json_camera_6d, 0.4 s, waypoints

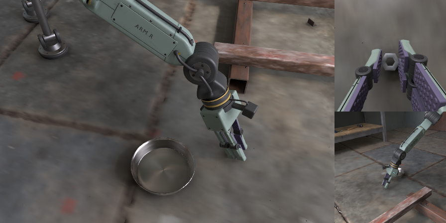R 172 89 732, 42 76 49, -55 65 -53, 22. Camera 653, -2 -65 -76
{"arm": {"position": [0.172, 0.089, 0.732], "rotation": [0.720, 0.051, -0.692, -0.552, 0.646, -0.528], "gripper": 0.022}}

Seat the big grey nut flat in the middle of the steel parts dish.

{"arm": {"position": [0.135, 0.056, 0.678], "rotation": [0.676, 0.102, -0.730, -0.623, 0.608, -0.492], "gripper": 0.000}}
